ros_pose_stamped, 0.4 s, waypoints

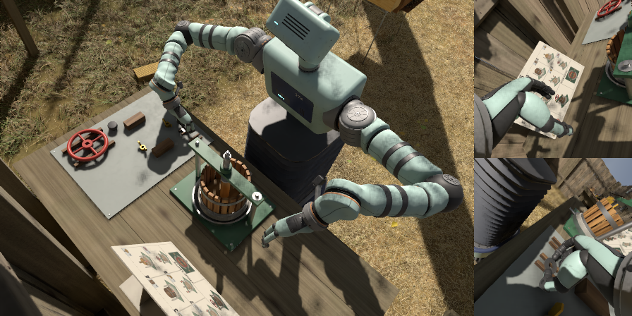R 404 -258 7, 0 0 -100, -5 100 0, 13, tips 14 20 91, 15 56 92, 5 37 59. L 543 315 259, 0 0 -100, -91 42 0, 66, tips 13 0 105, 17 -79 106, 4 -79 105. Base. Camera 871 415 1042, -43 -36 -83, -73 68 8
right_pose: {position: {x: 0.4039, y: -0.2577, z: 0.0072}, orientation: {x: 0.025, y: -1.000, z: 0.000, w: 0.002}}
right_gripper: {position: 0.0134}
right_thumb: {thumb_x: 0.0145, thumb_y: 0.0203, thumb_z: 0.0909}
right_index: {index_x: 0.0148, index_y: 0.0560, index_z: 0.0918}
right_middle: {middle_x: 0.0051, middle_y: 0.0367, middle_z: 0.0593}
left_pose: {position: {x: 0.5430, y: 0.3147, z: 0.2588}, orientation: {x: 0.538, y: -0.843, z: -0.002, w: 0.002}}
left_gripper: {position: 0.0664}
left_thumb: {thumb_x: 0.0127, thumb_y: -0.0001, thumb_z: 0.1046}
left_index: {index_x: 0.0175, index_y: -0.0790, index_z: 0.1056}
left_middle: {middle_x: 0.0038, middle_y: -0.0792, middle_z: 0.1054}
base: {forward: 0.0000, left: 0.0000, turn_left: 0.000}

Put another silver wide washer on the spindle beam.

right_pose: {position: {x: 0.4146, y: -0.2366, z: 0.0563}, orientation: {x: -0.011, y: -1.000, z: -0.002, w: -0.001}}
right_gripper: {position: 0.0000}
right_thumb: {thumb_x: 0.0142, thumb_y: 0.0227, thumb_z: 0.0897}
right_index: {index_x: 0.0155, index_y: 0.0511, index_z: 0.0900}
right_middle: {middle_x: 0.0051, middle_y: 0.0367, middle_z: 0.0567}
left_pose: {position: {x: 0.5431, y: 0.3145, z: 0.2588}, orientation: {x: 0.538, y: -0.843, z: -0.002, w: 0.002}}
left_thumb: {thumb_x: 0.0126, thumb_y: 0.0001, thumb_z: 0.1045}
left_index: {index_x: 0.0177, index_y: -0.0794, index_z: 0.1054}
left_middle: {middle_x: 0.0037, middle_y: -0.0795, middle_z: 0.1051}
